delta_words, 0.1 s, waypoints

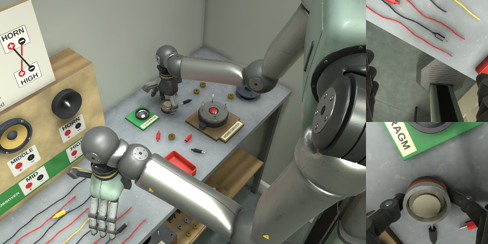R -45 973 1023, 0 100 0, -49 0 87, 51, tips 0 -35 145, 23 87 141, 0 34 147, -23 85 143. L -160 800 477, 0 100 0, 25 0 97, 126, tips 0 76 145, 23 -74 147, 0 -74 147, -23 -74 147. Base. Camera 1001, 1 72 69, 100 -1 0

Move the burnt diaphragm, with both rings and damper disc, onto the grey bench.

R down 5 near 1 tipaway 0 close 15t500507499i500500500m500490499r500503498 L right 0 tipaway 0 B500500500
